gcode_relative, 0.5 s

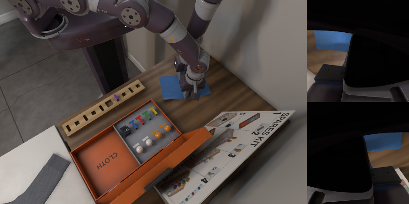R 416 207 14, 0 0 -100, 36 93 0, 17. L 320 243 14, 1 0 -100, -34 -94 0, 19. Base. Camera 698 -140 710, -41 24 -88, 50 87 0

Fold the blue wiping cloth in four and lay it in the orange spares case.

T1 G91 G1 X-0.1 Y0.3 Z0.1 A-0.1 B0.0 C0.1 S8.5
T2 G91 G1 X-0.1 Y0.1 Z0.1 A0.0 B0.1 C0.0 S9.6
